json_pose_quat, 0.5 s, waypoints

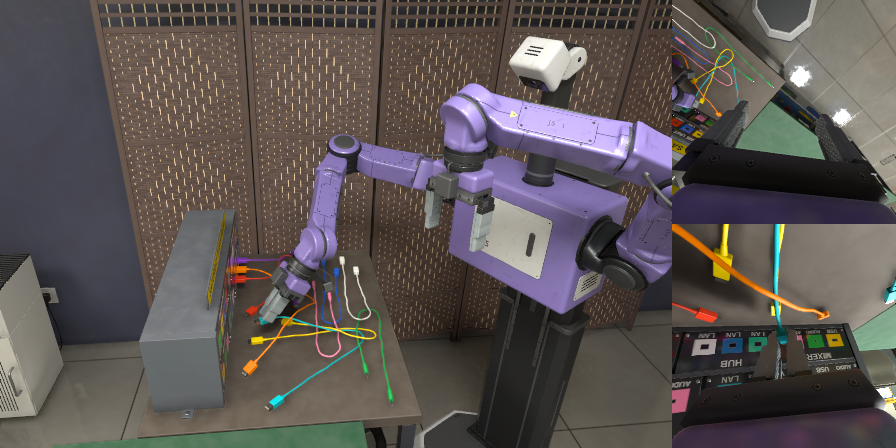R 604 -287 85, 61 -13 -78, 22 98 0, 14. L 417 75 409, 0 0 -100, 0 100 0, 94. Camera 1051 575 821, -53 -71 -46, -81 59 1
{"right": {"position": [0.604, -0.287, 0.085], "rotation": [0.326, 0.104, 0.939, -0.035], "gripper": 0.014}, "left": {"position": [0.417, 0.075, 0.409], "rotation": [0.000, 0.000, -1.000, 0.000], "gripper": 0.094}}

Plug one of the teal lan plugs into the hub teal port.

{"right": {"position": [0.621, -0.339, 0.069], "rotation": [0.314, 0.246, 0.913, -0.085], "gripper": 0.000}, "left": {"position": [0.418, 0.075, 0.409], "rotation": [0.000, 0.001, -1.000, 0.000]}}
